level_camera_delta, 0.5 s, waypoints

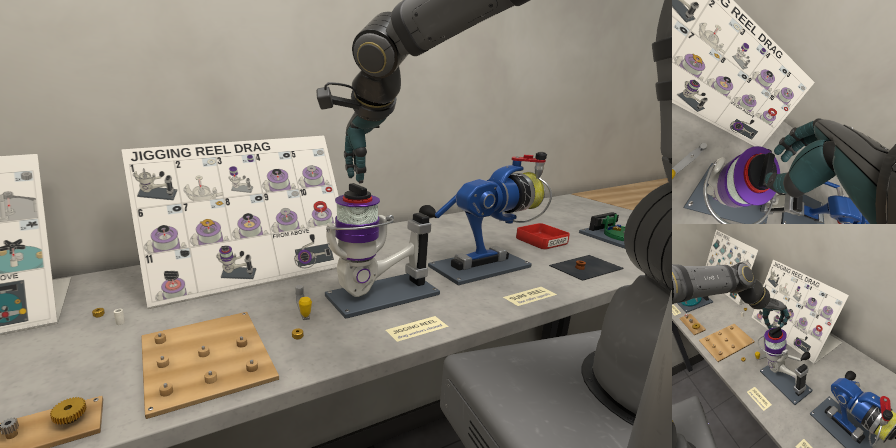R 35 150 690, 0 100 -1, -13 1 99, 24, tips 12 21 104, 21 57 105, 6 58 106. Base. Camera 390, 0 33 95, 100 1 0

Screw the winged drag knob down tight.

R501499500500393500501t500501499i500500500m500500500 B500500500
